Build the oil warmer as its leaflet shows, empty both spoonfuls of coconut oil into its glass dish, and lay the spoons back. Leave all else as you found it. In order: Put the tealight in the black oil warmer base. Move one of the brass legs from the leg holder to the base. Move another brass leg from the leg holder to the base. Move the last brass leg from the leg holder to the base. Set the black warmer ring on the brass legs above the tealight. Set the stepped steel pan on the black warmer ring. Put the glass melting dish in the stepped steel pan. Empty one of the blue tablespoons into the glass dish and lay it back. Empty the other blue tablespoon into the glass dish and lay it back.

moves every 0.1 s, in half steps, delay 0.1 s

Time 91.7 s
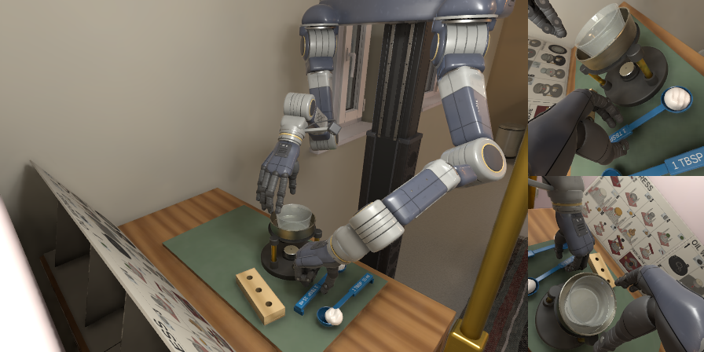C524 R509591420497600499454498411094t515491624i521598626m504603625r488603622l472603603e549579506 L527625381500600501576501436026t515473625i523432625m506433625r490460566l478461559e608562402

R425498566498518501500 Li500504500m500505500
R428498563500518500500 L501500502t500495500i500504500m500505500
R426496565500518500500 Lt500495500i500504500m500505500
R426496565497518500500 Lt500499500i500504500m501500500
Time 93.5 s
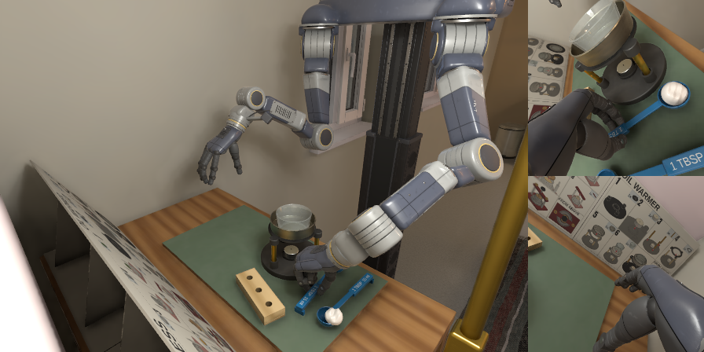C524 R469590453496600496427495432094t515491624i521598626m504603625r488603622l472603603e544580510 L527627381500600500576500435011t515465624i524439625m506439625r490459558l479460552e608563402

hold
Lr499498499l500499499
hold
L501494502
L501484502
L501478502
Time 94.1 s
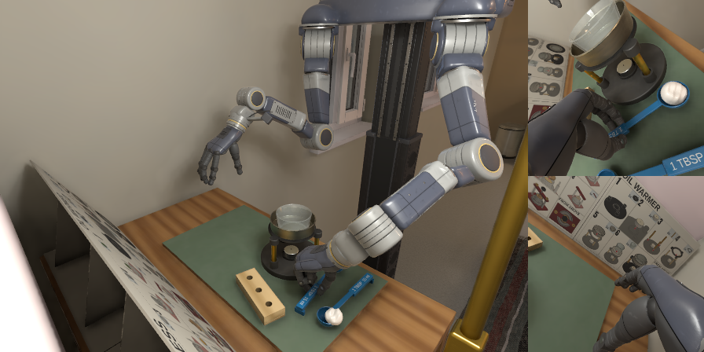C524 R470590453497600496427495432094t515491624i521598626m504603625r488603622l472603603e544580511 L527627381500600500576500435011t515465624i523439625m506439625r490457556l478458551e608563402

L500478503
L500482503
hold
hold
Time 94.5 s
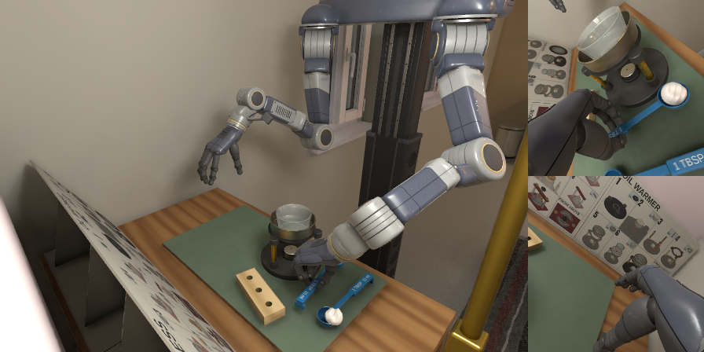C524 R470590453497600496427495432094t515491624i521598626m504603625r488603622l472603603e544580511 L527623381500600500576500435011t515465624i523439625m505439625r490457556l478458551e609562402

hold
L501482502
L501462502
L501436502
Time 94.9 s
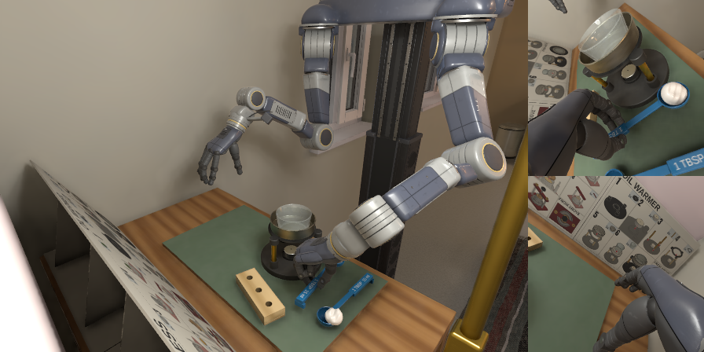C524 R470590453497600496427495432094t515491624i521598626m504603625r488603622l472603603e544580511 L527622381500600500576500435011t515465624i523439625m505439625r490457556l478458551e609562402

L503416503500498500500
L503404503e510480478
L501400504502494499500e508476475
L502402509502478499500t501478492e515488487
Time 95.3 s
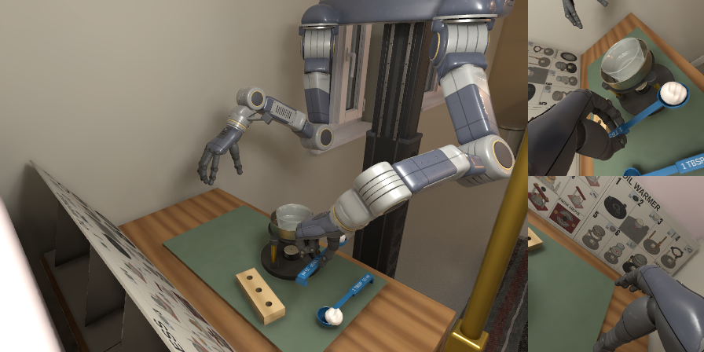C524 R470590453497600496427495432094t515491624i521598626m504603625r488603622l472603603e544580511 L527605381499600500577501436011t515465624i523439625m505439625r490457556l478458551e612560399

L503414513500460500500e524502501
L506446516499448498500
L505476519502440499500
L505492519502438499500
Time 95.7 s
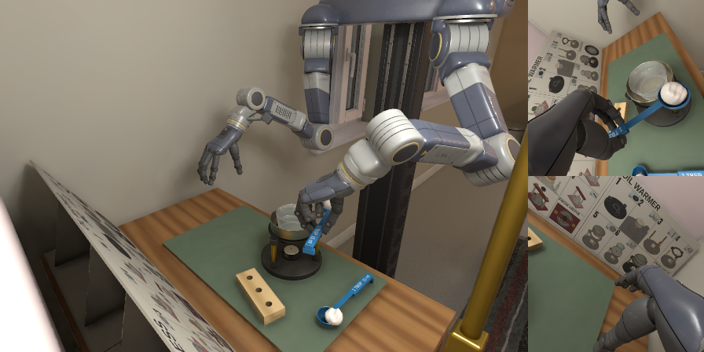C524 R470590453497600496427495432094t515491624i521598626m504603625r488603622l472603603e544580510 L527588383500600499591500459011t515465624i523439625m505439625r490457556l478458551e617560399

L505498519500438500500
L505500519500438500500
L504500520500438500500
L504500517500440500500
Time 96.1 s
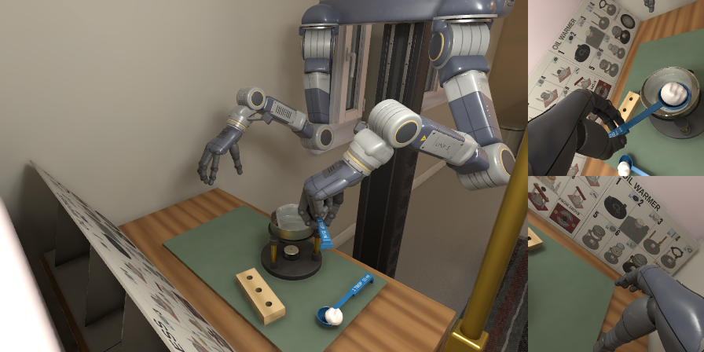C524 R470590453497600497427495432094t515491624i521598626m504603625r488603622l472603603e544580510 L528587387500600500600500504011t515465624i523439625m505439625r490457556l478458551e621568408

L506500516500446500500
L505502512500458500500
L502502509500472500500e495504507
L501500504500486497500e497498497
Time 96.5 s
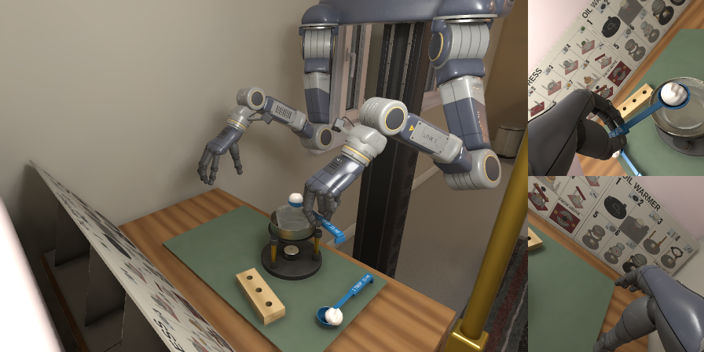C524 R470590453497600496427495432094t515491624i521598627m504603625r488603622l472603603e544580510 L529587390500600500590500543011t515465624i523439625m505439625r490457556l478458551e620573417

hold
hold
hold
L500490506490502498500
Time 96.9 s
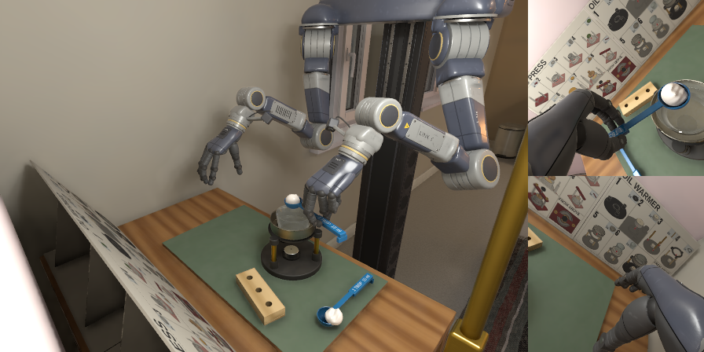C524 R470590453497600496427495432094t515491624i521598626m504603625r488603622l472603603e544580511 L529587390501600500588499548011t515465624i523439625m505439625r490457556l478458551e619573416

L496482508478504495500
L493470511462508492500
L492462512450508490500
L488456520441510489500e478486474
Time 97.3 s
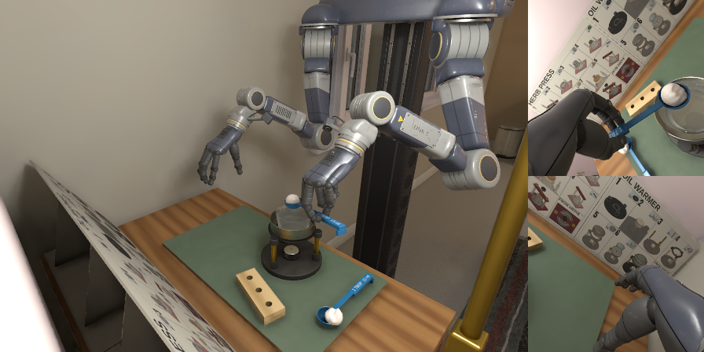C524 R470590453497600496427495432094t515491624i521598626m504603625r488603622l472603603e544580511 L529584391504599484589504545011t515465624i523439625m505439625r490457556l478458551e618572415

L488456526438512489500e477484472
L488460529438512489500
L487464534438512489500
L489468540437512490500
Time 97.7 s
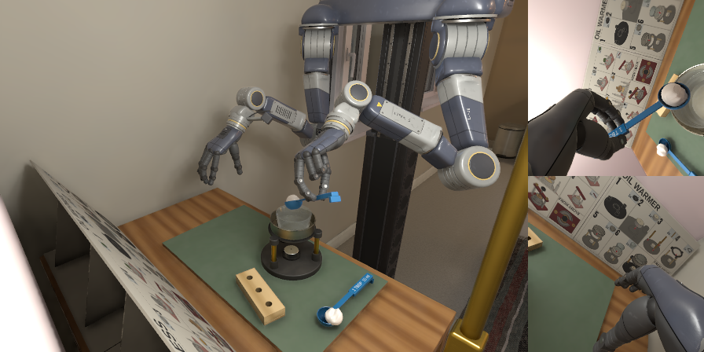C524 R470590453497600496427495432094t515491624i521598626m504603625r488603622l472603603e544580510 L526574394508581442593514533011t515465624i523439625m505439625r490457556l478458551e613569410

L489474543437512490500
L489480546437512490500e462482483
L490486547436512489500e459480482
L492492549438510489500e458482491
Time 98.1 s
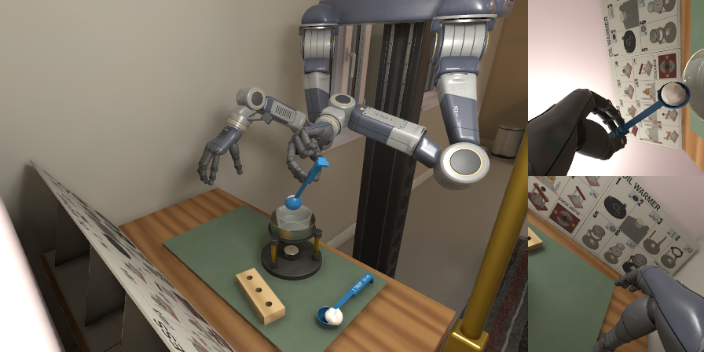C524 R470590453497600496427495432094t515491624i521598626m504603625r488603622l472603603e544580510 L523567402506545411597519516011t515465624i523439625m505439625r490457556l478458551e606566407

L491498552438510489500e470496507
L493504553437512490500e486510517
L495510554437512490500e499518524
L497518552438512489500e499512517
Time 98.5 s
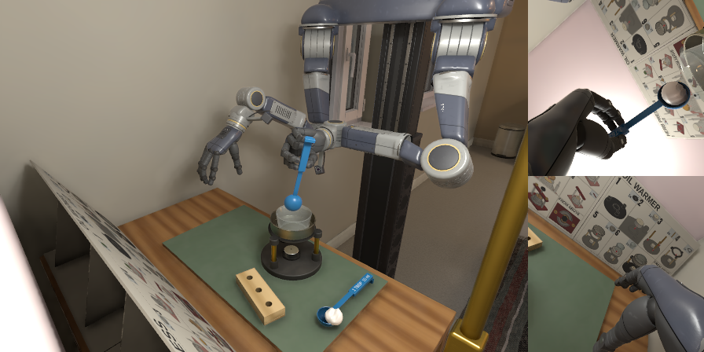C524 R469590453497600496427495432094t515491624i521598626m504603625r488603622l472603603e544580510 L520565412500498400599515499011t515465624i523439625m505439625r490457556l478458551e600565408

L497524549438512489500e502510514
L499528545438512489500e498506510
L501534541438512489500e491500502
L502538537437512490500e500502503
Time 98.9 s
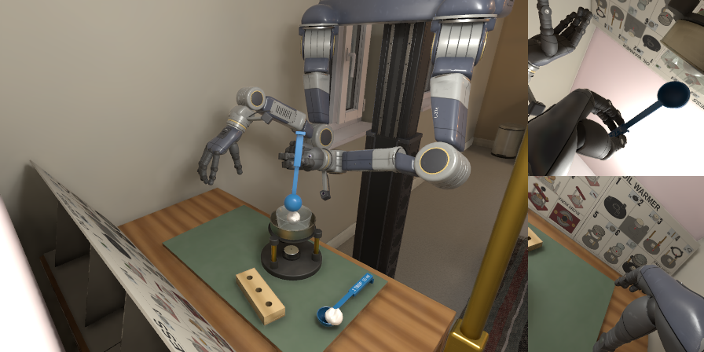C524 R469590453497600496427495432094t515491624i521598626m504603625r488603622l472603603e544580510 L519568424489454412599503486011t515465624i523439625m505439625r490457556l478458551e599568411

L503542534437512490500e500502503
L505544527441510489500e504502502
L505540522445510491500e508502501
L506532516458508494500
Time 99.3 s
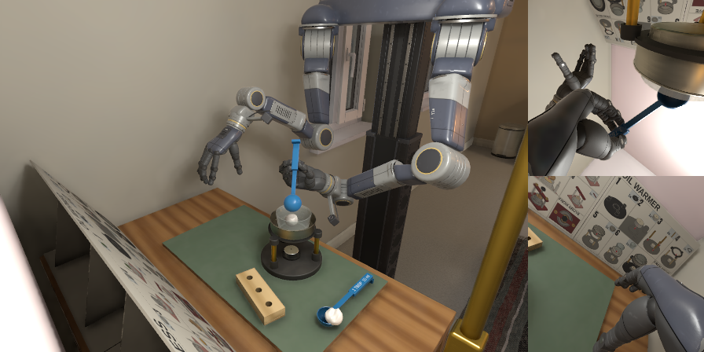C524 R469590453497600496427495432094t515491624i521598626m504603625r488603622l472603603e544580510 L519576432477420444597487479011t515465624i523439625m505439625r490457556l478458551e599568412

L503522510472504495500
L502510506486502496500
hold
hold
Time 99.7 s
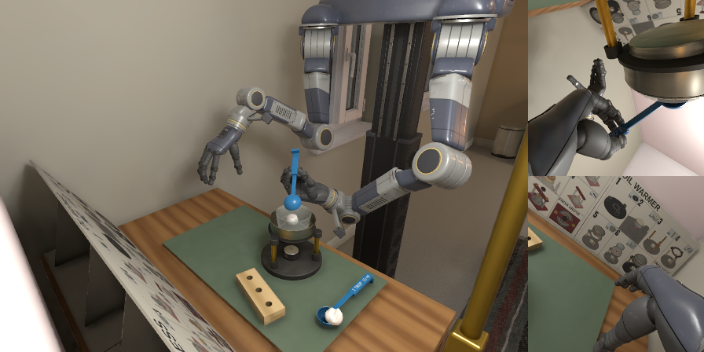C524 R469590453497600496427495432094t515491624i521598626m504603625r488603622l472603603e544580510 L519581436472411465595478479011t515465624i523439625m505439625r490457556l478458551e599568412

L500490497511498504500
L499480493522496505500
L498468488539492506500
L499458483552490509500
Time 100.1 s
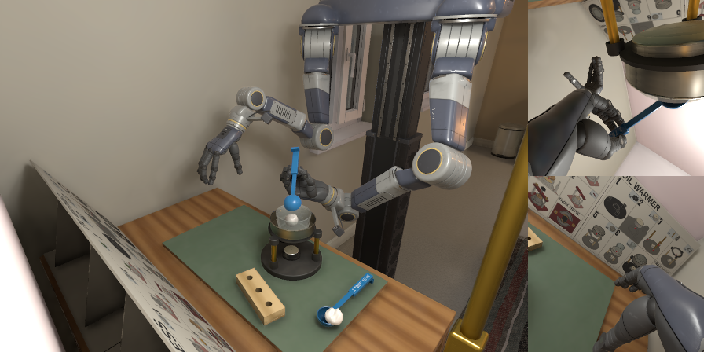C524 R469590453497600496427495432094t515491624i521598626m504603625r488603622l472603603e544580510 L519579434474413458596481479011t515465624i523439625m505439625r490457556l478458551e600568412

L498454476559490511500
L500454469560488509500t501479492m500512494
L502458465562488511500
L502462459562488511500
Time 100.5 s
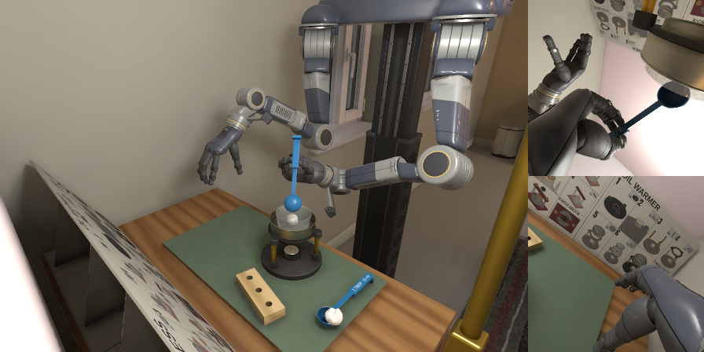C524 R469590453497600496427495432094t515491624i521598626m504603625r488603622l472603603e544580510 L519571428484438423598496483011t515465624i523439625m506439625r490457556l478458551e603570414

L505468456562488511500
L505472454562488511500
L507478452562488511500
L510484450563490513500
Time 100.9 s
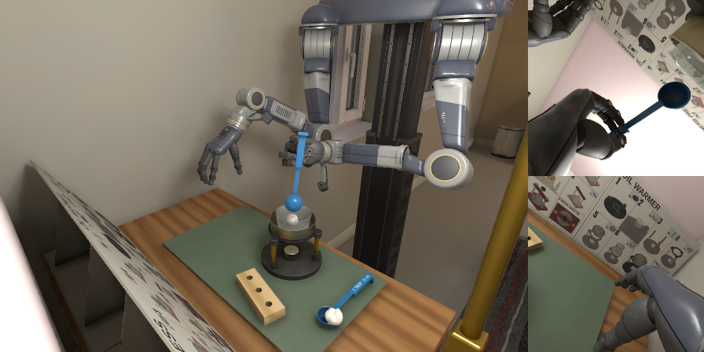C524 R469590453497600496427495432094t515491624i521598627m504603625r488603622l472603603e544580510 L520566417496479402599510494011t515465624i523439625m506440625r490457556l478458551e608573418

L512492448563488513500
L513496450562488511500
L513504453562490511500
L513510453562488511500
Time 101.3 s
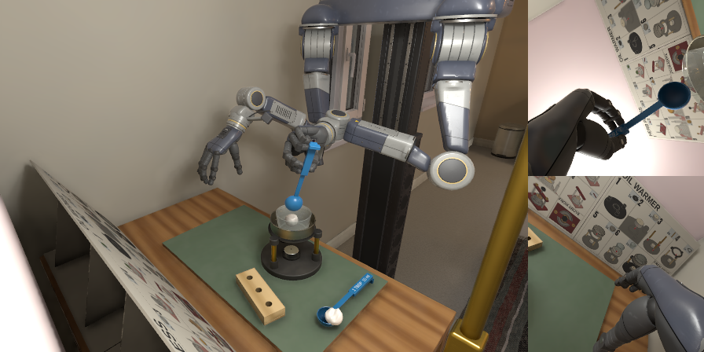C524 R469590453497600496427495432094t515491624i521598626m504603625r488603622l472603603e544580510 L522566406505527404598518510011t515465624i523439625m506440625r490457556l478458551e611576423

L514518454562488511500
L514522457562488511500
L515528462563490510500
L514532467560494509500
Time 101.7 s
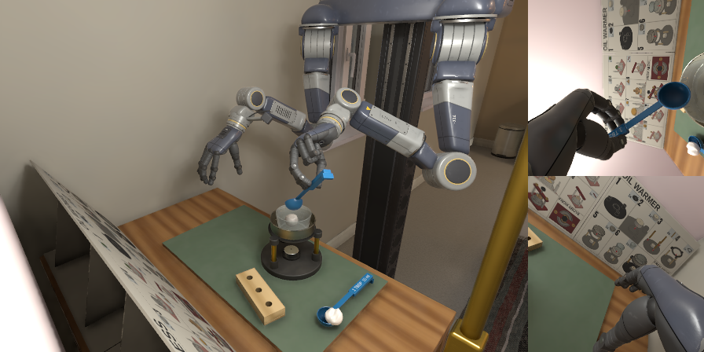C524 R469590453497600496427495432094t515491624i521598626m504603625r488603622l472603603e544580510 L525571396509568427595517527011t515465624i523439625m506440625r490457556l478458551e611576424

L512530474545510501500
L509526479530530493500e523494484
L504522483519544492500e526492478
L503520485514548491500
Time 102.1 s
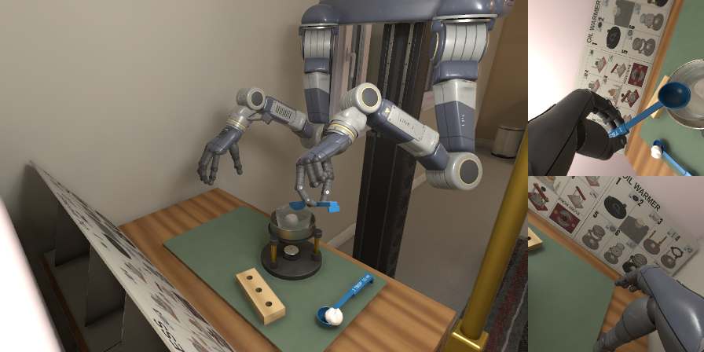C524 R470590453497600496427495432094t515491624i521598626m504603625r488603622l472603603e544580510 L527578391505589455597507525011t515465624i523439625m506440625r490457556l478458551e614576422

L503518487512548490500
L503516487515548490500
L501516486518548490500
L501518486519548489500
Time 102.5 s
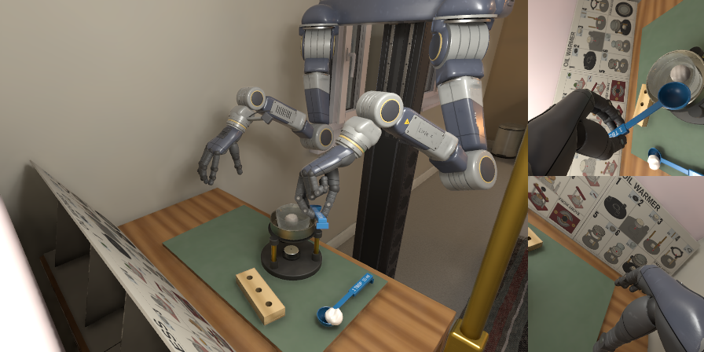C524 R470590453497600496427495432094t515491624i521598626m504603625r488603622l472603603e544580510 L527583387497593464599499489011t515465624i523439625m506440625r490457556l478458551e618573416

L501518486522546489500
L501520486524544488500
L500532484527542488500
L498552486527540488500
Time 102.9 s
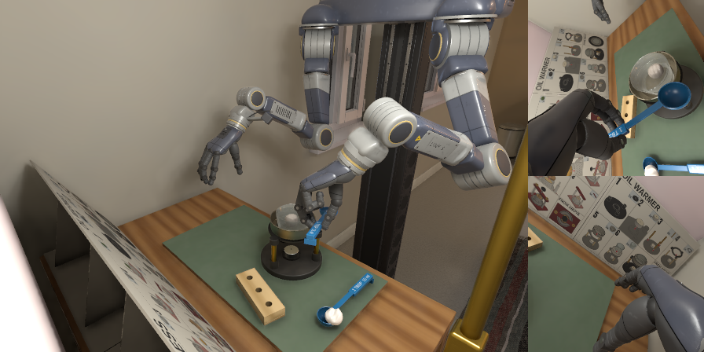C524 R470590453496600496427495432094t515491624i521598626m504603625r488603622l472603603e544580510 L527587384496598481590495456011t515465624i523439625m506440625r490457556l478458551e616565405

L499576490520530493500
L499596496512518495500
L500606500506506498500
L501602502e490510513
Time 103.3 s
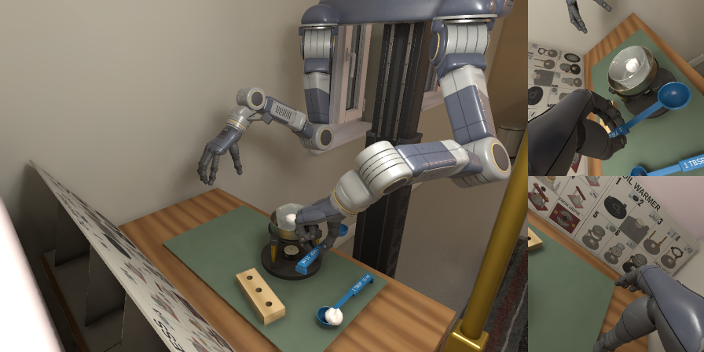C524 R469590453496600497427495432094t515491624i521598626m504603625r488603622l472603603e544580510 L527604382500600497577498436011t515465624i523439625m506440625r490457556l478458551e610562401

L503584503
L503562503
L501544502
L500530500t501484494i499508497m500509496
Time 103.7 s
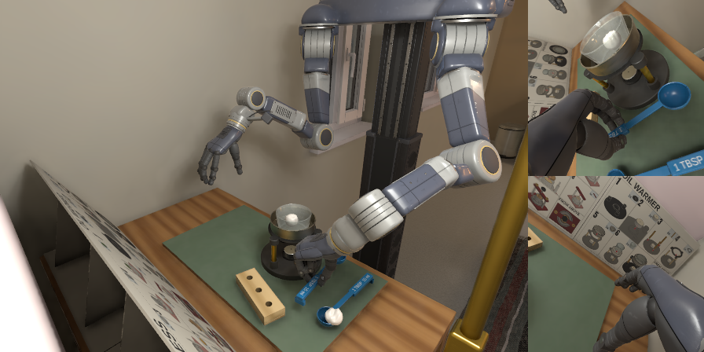C524 R470590453496600496427495432094t515491624i521598626m504603625r488603622l472603603e544580511 L527622382501600498577499436011t515465624i523439625m506440625r490457556l478458551e609564404

L501518502t500494498i500503499m500503499
Lt500501500i500499500m500499500
Lt500501500i500497500m500498500
Lt500503500i500496500m500497500
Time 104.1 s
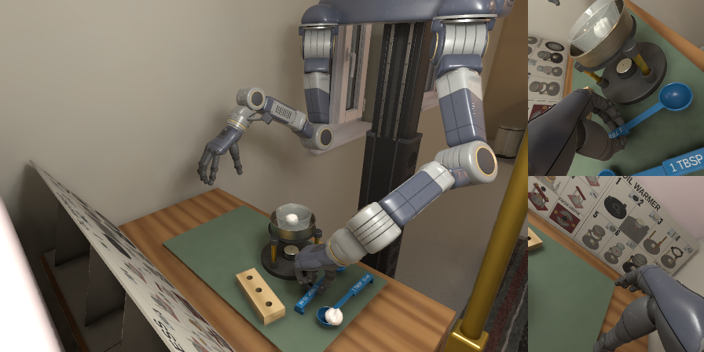C524 R470590453497600496427495432094t515491624i521598626m504603625r488603622l472603603e544580511 L527627382500600498577499436013t514467625i523439625m506439625r490457556l478458551e608565405

Lt500504500i500496500m500496500
Lt500506500i500496501m500495500r500502504l500501504
Li500498501m500497500r500501504l500501503
L501496502r500502507l501502505
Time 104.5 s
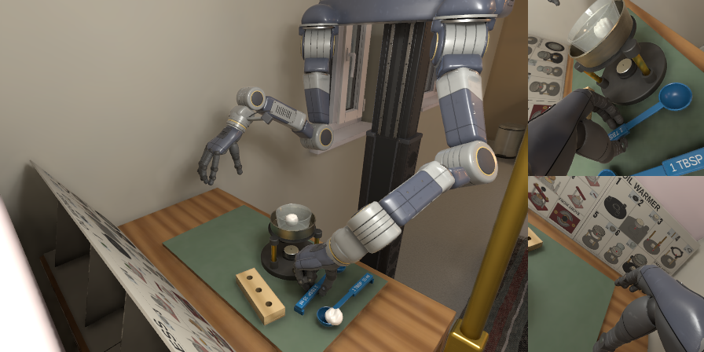C524 R470590453497600496427495432094t515491624i521598626m504603625r488603622l472603603e544580511 L527627382500600498577499436022t514471625i523434625m506434625r490458557l478459551e608565405

L501484502r500500504l500500503
L501470502500498500500t501502500i500498500m500498500r500499503l500499503
L505466503500482500500r500500502l500500502
L510470502500464500500r500500502
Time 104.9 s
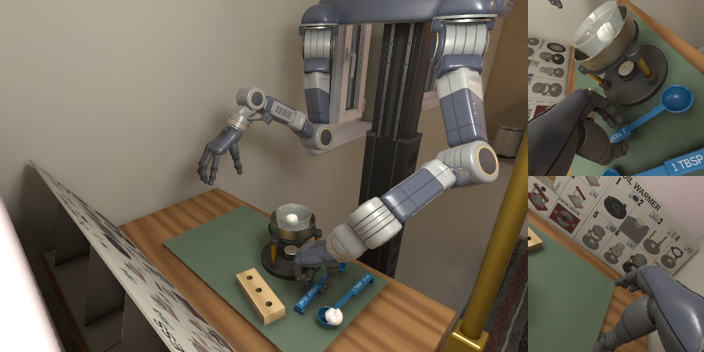C524 R470590453497600496427495432094t515491624i521598626m504603625r488603622l472603603e544580511 L527624382500600498577498436026t515474625i523432626m506432625r490458563l478460556e608565405

L515482503500450500500
L517492501500442500500r500501501l501500501
L517496501498438501500l501500501
L515496503498438501500r500501501
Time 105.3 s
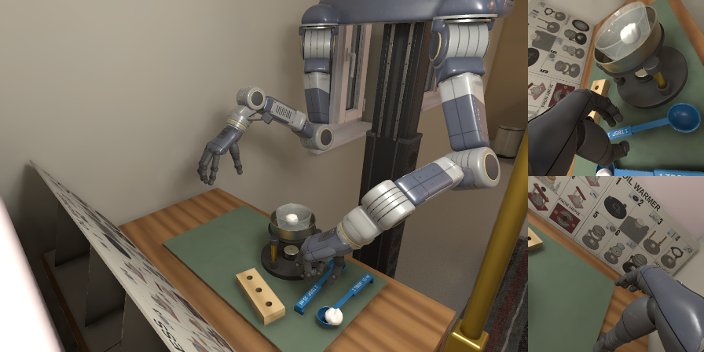C524 R470590453497600496427495432094t515491624i521598626m504603625r488603622l472603603e544580511 L530620382501600498594498467029t515475625i523431626m506431625r490459565l478460558e616571413

L515498503500438500500l500501501e519528560
L516498500500438500500
L516498500500438500500
L515498503500438500500l501500500
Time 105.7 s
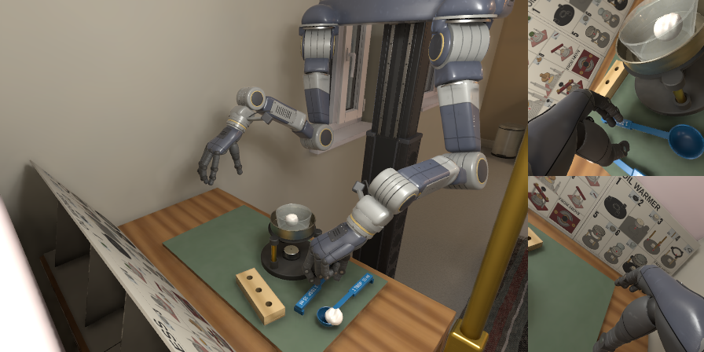C524 R470590453497600496427495432094t515491624i521598626m504603625r488603622l472603603e544580510 L533620382501600499599499513029t515475625i523431626m506431625r490460566l478461559e621578427

L517496501500438500500
L517496501498438501500
L517498501498438501500
L517500501500438500500
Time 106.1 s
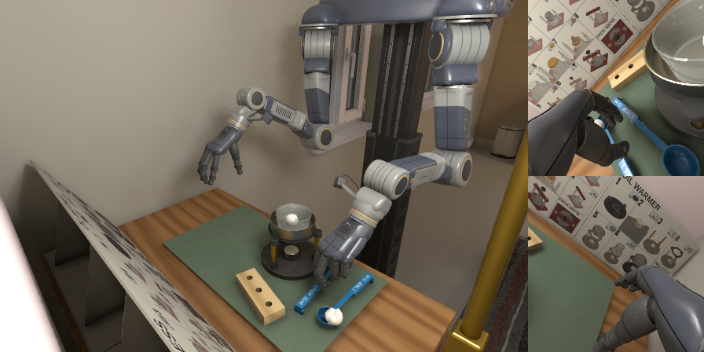C524 R470590453497600496427495432094t515491624i521598627m504603625r488603622l472603603e544580510 L536619382501600499582500557029t515475625i523431626m506431625r490460566l479461559e620581440

L517498501500438500500
L517498501500438500500
L517498501500438500500
L516498500500438500500
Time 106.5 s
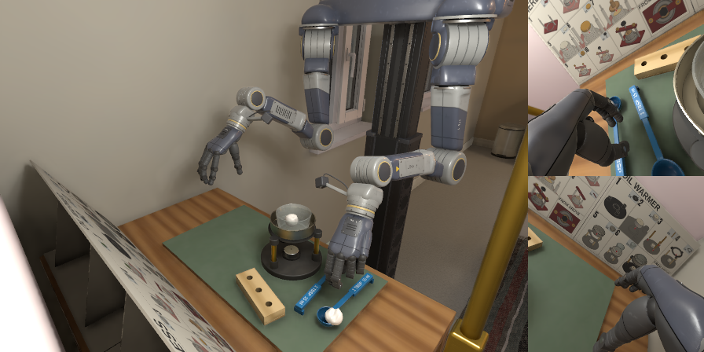C524 R470590453497600496427495432094t515491624i521598626m504603625r488603622l472603603e544580510 L540619382501600500548500588029t515475625i523431626m506431625r490460566l479461559e619582444

L516496500500438500500
L517496501500438500500
L517498501500438500500e476490452
L516498500500438500500
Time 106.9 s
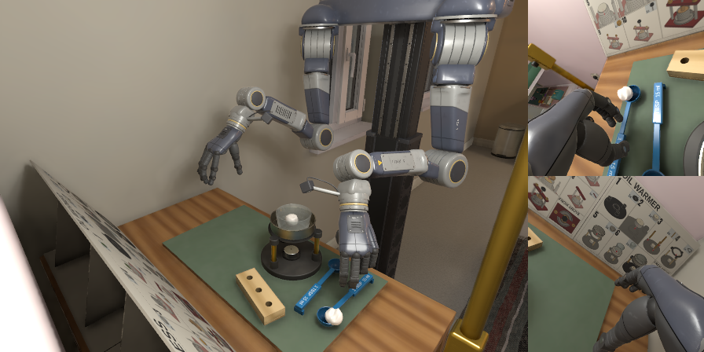C524 R470590453497600496427495432094t515491624i521598626m504603625r488603622l472603603e544580510 L543618382501600500504500600029t515475625i523431626m506431625r490460566l479461559e616581438

L516498500500438500500
L517498501500438500500
L517496501500440500500
L514496501501446502500
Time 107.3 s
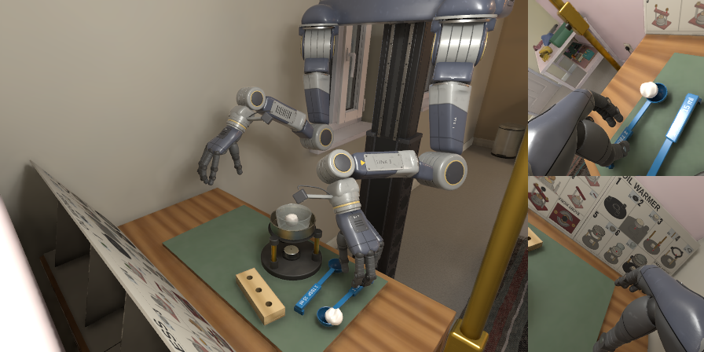C524 R470590453496600496427495432094t515491624i521598626m504603625r488603622l472603603e544580510 L546618382501600500458501591029t515475625i523431626m506431625r490460566l479461559e609578430

L511498501501460502500
L508500501500474500500
L504500502500486500500
L501500502
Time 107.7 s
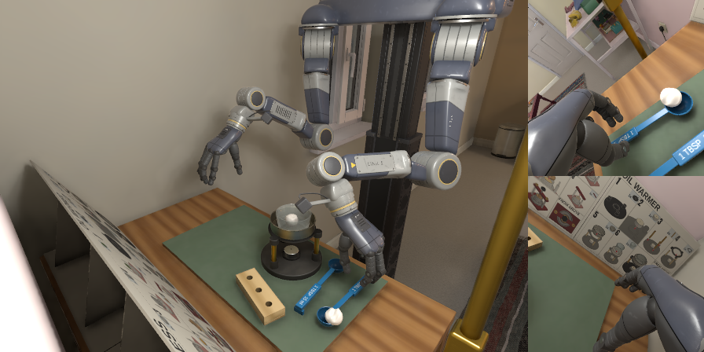C524 R469590453497600496427495432094t515491624i521598626m504603625r488603622l472603603e544580510 L549618382500600500432500573029t515475625i523431626m506431625r490460566l479461559e604576427

hold
hold
hold
L503506500503502503500t500499500i500502500m500501500
L503514500505502506500t500494499i500504499m500503499r500500499l500500499
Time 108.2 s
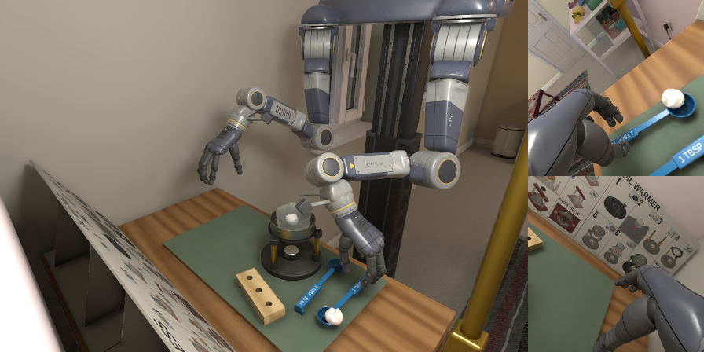C524 R470590453497600496427495432094t515491624i521598626m504603625r488603622l472603603e544580510 L549618382500600500430500572029t515475625i523431626m506431625r490460566l479461559e603576426

L504524499508500509500t500499500i500501500m500501500r500500501l500500501
L503530497511500509500m500501500l500500501
L504530499r500500501
L503524500t500496500i500505500m500504500
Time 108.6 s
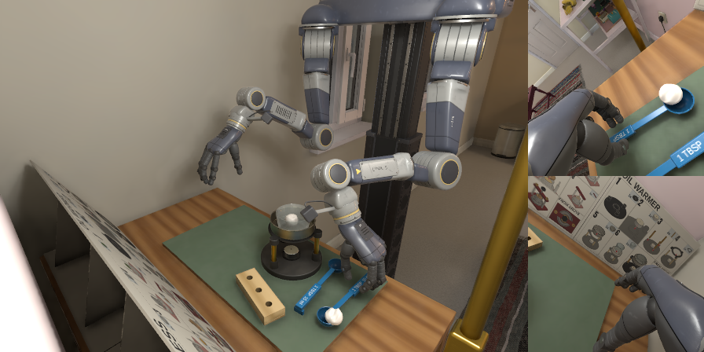C524 R470590453497600496427495432094t515491624i521598626m504603625r488603622l472603603e544580510 L549623381494600506431492572025t515473624i523433626m506432625r490460566l479461560e605577428

L501516502t500495500i500506500m500505500
Lt500495500i500506500m500505500
L501500502t500496500i500506500m500505500
Lt500496500i500506500m500505500
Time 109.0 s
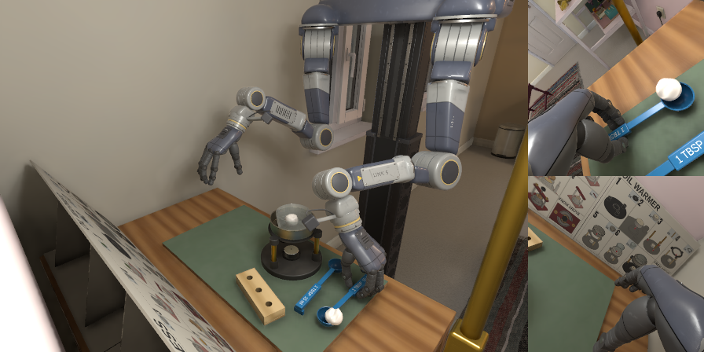C524 R469590453497600496427495432094t515491624i521598626m504603625r488603622l472603603e544580510 L549627381494600507431491572016t515469624i523438626m506437625r490460567l479461560e606577429

Lt499500500i500501500m500505500
Lt500495498i500504498m500502499r500500499l500500499
Lt501485495i499508497m500505497r500500497l500500498
Lt502477492i498511496m499508496l501500497
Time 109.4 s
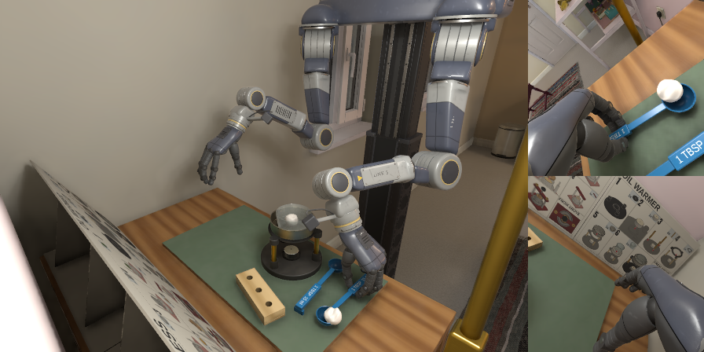C524 R470590453497600496427495432094t515491624i521598626m504603625r488603622l472603603e544580510 L549627381494600507431491572014t515470625i524441626m506441626r490460566l478461560e606577429

Lt503476491i498512496m499510495r500500497
L501490502r500500497l501499497
L501482502t503478492r500500497
L501478502r500500497l501500498
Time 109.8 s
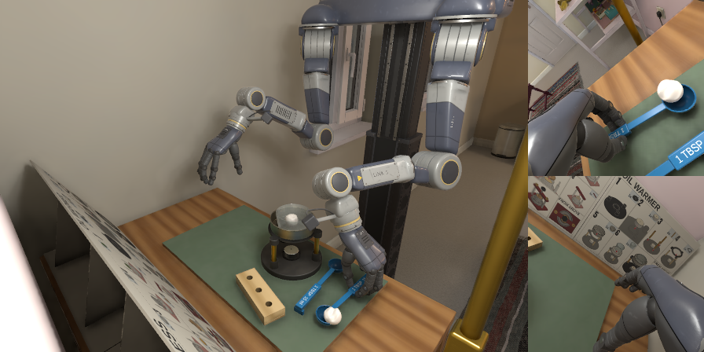C524 R470590453497600496427495432094t515491624i521598626m504603625r488603622l472603603e544580510 L549627381494600507431491572011t515467624i524441626m506441625r490460563l479461556e606577429

L501478502r500500497l500500498
L501486502
Lr500499497l500499498
hold
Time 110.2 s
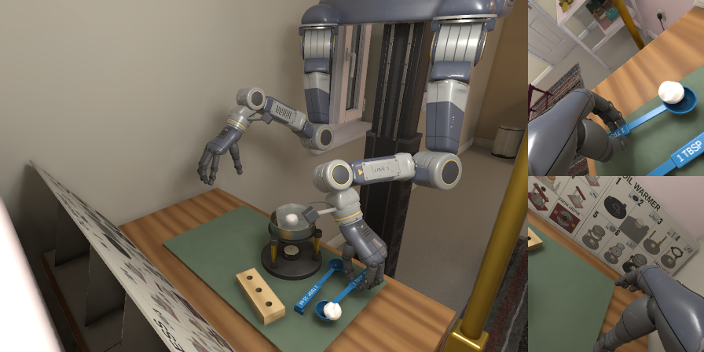C524 R470590453497600496427495432094t515491624i521598626m504603625r488603622l472603603e544580510 L549623381494600507431491572011t515467624i524441626m506441625r490460559l479460554e605577428

hold
L501482502r500499499l500499499
L501462502e498494486
L500438500
